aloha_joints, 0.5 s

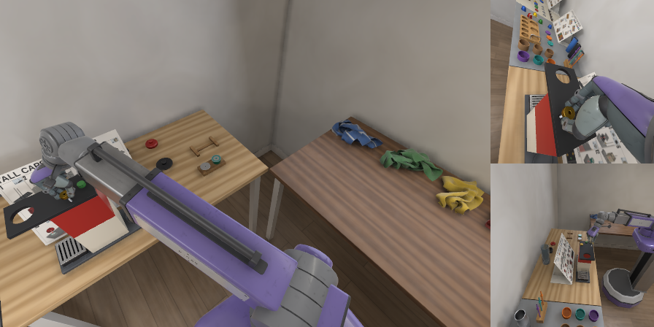R joints -26 101 115 18 -69 -31, 627 358 329, 0 0 -100, 58 82 0, 19, tips 15 27 122, 24 61 123, 7 61 123, -8 29 64, -17 31 56. Torso joints 717. Base. Camera 22 129 894, 55 -36 -75, -55 -84 0
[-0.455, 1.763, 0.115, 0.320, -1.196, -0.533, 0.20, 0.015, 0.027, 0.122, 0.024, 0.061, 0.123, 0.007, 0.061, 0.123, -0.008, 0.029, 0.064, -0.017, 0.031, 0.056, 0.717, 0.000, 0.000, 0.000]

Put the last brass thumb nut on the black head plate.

[-0.455, 1.746, 0.114, 0.328, -1.185, -0.536, 0.04, 0.017, 0.044, 0.116, 0.022, 0.053, 0.121, 0.006, 0.054, 0.120, -0.008, 0.029, 0.062, -0.016, 0.031, 0.057, 0.717, 0.000, 0.000, 0.000]
